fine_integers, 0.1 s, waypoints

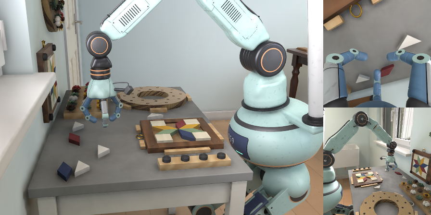R 507 -1 59, -2 1 -100, 86 50 -1, 47, tips 0 -32 133, 27 16 133, -27 16 132. Base. Camera 597 993 443, -26 -91 -32, -96 27 1
50731,-61,5880,-15563,-27016,-34,4718,0,-3151,13256,2732,1610,13258,-2728,1584,13227,0,0,0

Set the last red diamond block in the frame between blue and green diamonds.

53386,0,5881,-16112,-26815,-80,4754,0,-3163,13255,2796,1599,13251,-2741,1582,13218,14,-16,0
